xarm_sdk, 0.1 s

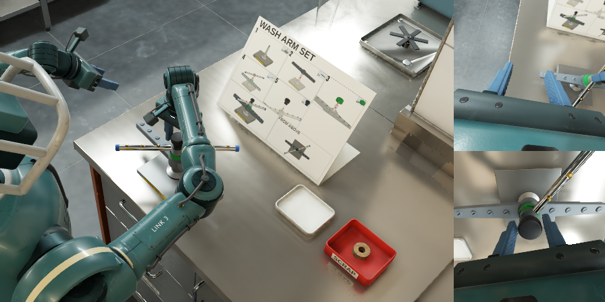R 521 72 148, -1 2 -100, -19 98 2, 44. L 474 301 225, 73 -4 -69, -5 -100 0, 56. Base. Camera -105 -645 1202, 50 43 -75, 72 -69 7
right.set_servo_cartesian([521.0, 71.8, 147.9, 178.9, -0.2, -169.0])
right.set_gripper_position(341)
left.set_servo_cartesian([473.9, 300.7, 225.3, 179.7, -46.7, -2.6])
left.set_gripper_position(429)
base.move(0.0, 0.0, 0.0)

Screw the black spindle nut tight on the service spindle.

right.set_servo_cartesian([521.0, 72.5, 148.5, 179.1, 0.1, -141.5])
left.set_servo_cartesian([474.0, 300.9, 224.9, 179.7, -46.6, -2.6])
